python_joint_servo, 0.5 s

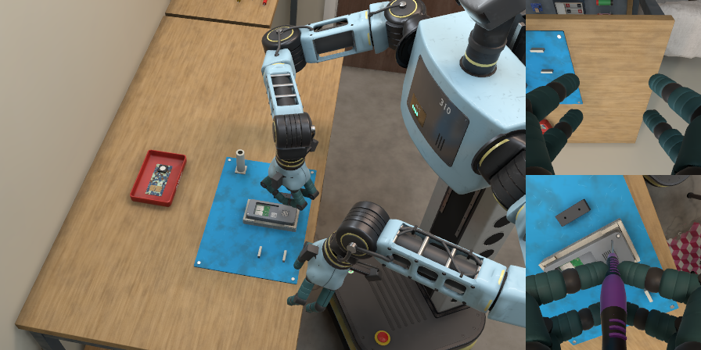R joints 73 22 -75 104 -104 100 135, 417 -22 81, 0 1 -100, -55 83 1, 3, tips 18 -10 107, 19 9 107, -19 5 109, -19 -5 109. L joints 124 67 -116 118 97 -70 -70, 479 233 178, 31 -17 -94, 49 87 0, 58, tips 19 37 131, 19 -36 131, -19 -37 131, -19 36 131. Torso joints 653. Base. Camera 707 680 1135, -19 -59 -79, -95 31 0
right.servo_j([1.277, 0.385, -1.314, 1.808, -1.808, 1.754, 2.351])
right.gripper.move(0.003)
right.move_thumb(0.018, -0.010, 0.107)
right.move_index(0.019, 0.009, 0.107)
right.move_middle(-0.019, 0.005, 0.109)
right.move_ring(-0.019, -0.005, 0.109)
left.servo_j([2.166, 1.167, -2.019, 2.065, 1.690, -1.222, -1.214])
left.gripper.move(0.058)
left.move_thumb(0.019, 0.037, 0.131)
left.move_index(0.019, -0.036, 0.131)
left.move_middle(-0.019, -0.037, 0.131)
left.move_ring(-0.019, 0.036, 0.131)
torso.move(0.653)
base.move(0.000, 0.000, 0.000)

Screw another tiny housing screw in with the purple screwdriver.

right.servo_j([1.341, 0.382, -1.378, 1.856, -1.725, 1.721, 1.122])
right.gripper.move(0.000)
right.move_thumb(0.017, 0.000, 0.099)
right.move_index(0.027, -0.006, 0.093)
right.move_middle(-0.019, -0.013, 0.092)
right.move_ring(-0.019, 0.013, 0.092)
left.move_thumb(0.019, 0.037, 0.132)
left.move_index(0.019, -0.037, 0.131)
left.move_ring(-0.019, 0.037, 0.131)
